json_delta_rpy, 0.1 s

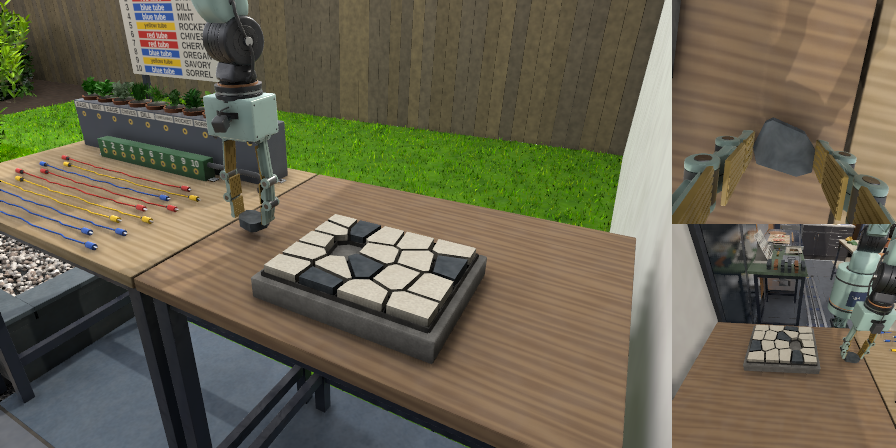R 659 -188 61, 0 0 -100, -5 100 0, 68. Camera -16 -826 472, 76 48 -44, 53 -85 -2

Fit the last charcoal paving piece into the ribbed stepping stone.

{"arm": {"position": {"x": -2.1, "y": -17.0, "z": 8.2}, "rotation": {"roll": -0.1, "pitch": -0.2, "yaw": 7.3}, "grip": 0.33}}
